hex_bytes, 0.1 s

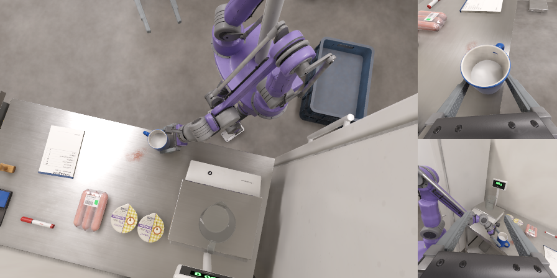R -127 683 463, 34 24 -91, -93 -3 -35, 80. L -190 1100 196, -70 71 -6, -9 0 100, 80. Camera 1141, 0 98 18, 100 0 0

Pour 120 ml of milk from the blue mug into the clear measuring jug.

8008008008008008000008187FD820800800800000
